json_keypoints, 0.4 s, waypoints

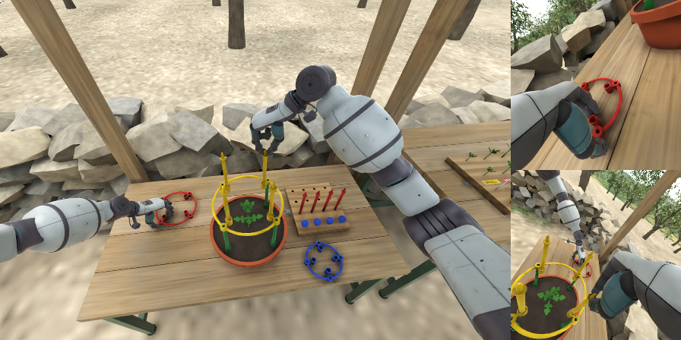R 656 -1 470, 0 0 -100, 20 98 0, 0, tips 21 42 152, 25 70 155, 9 55 79. L 642 483 22, 1 0 -100, -88 48 -1, 61, tips 22 -17 153, 34 -98 155, 9 -98 154. Head 3 46. Camera 136 4 908, 70 4 -72, 5 -100 0
{"right": {"points": [656.5, -2.0, 590.2, 654.2, -11.2, 470.2, 658.1, 8.4, 470.3], "thumb": [21.4, 42.4, 152.2], "index": [24.5, 69.5, 154.8], "middle": [8.9, 55.5, 78.8]}, "left": {"points": [640.9, 483.0, 142.4, 606.6, 502.0, 22.0, 677.3, 463.6, 22.7], "thumb": [21.5, -17.4, 153.0], "index": [33.7, -98.3, 154.5], "middle": [8.9, -98.4, 154.3]}, "head": [0.051, 0.800]}

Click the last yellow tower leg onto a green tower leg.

{"right": {"points": [656.3, -1.8, 588.3, 652.8, -15.6, 468.3, 658.7, 12.9, 468.4], "thumb": [21.3, 36.7, 152.4], "index": [23.6, 78.1, 154.4], "middle": [8.9, 55.5, 83.8]}, "left": {"points": [640.5, 482.7, 141.1, 606.0, 501.9, 20.8, 676.9, 463.4, 21.4], "thumb": [21.6, -17.5, 153.1], "index": [33.9, -98.7, 154.0]}}
